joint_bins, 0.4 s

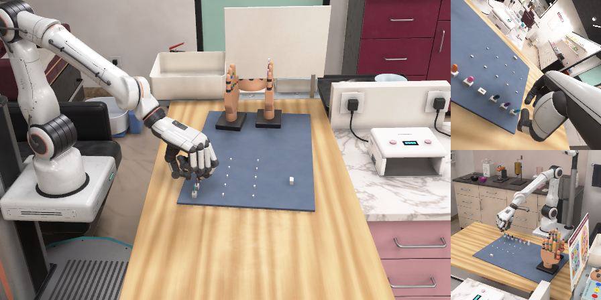R joints 22 -15 132 -1 21 -27, 524 -177 63, 9 -22 -97, 99 -12 12, 3, tips 24 49 154, 25 85 157, 9 62 105, -14 57 93, -31 56 84. Torso joints 336. Base. Camera 714 -1308 823, -8 86 -50, 100 8 -2

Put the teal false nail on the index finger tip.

128 129 129 129 125 129 7 128 128 128 128 128 128 128 128 128 128 128 128 128 128 128 128 128 128 128
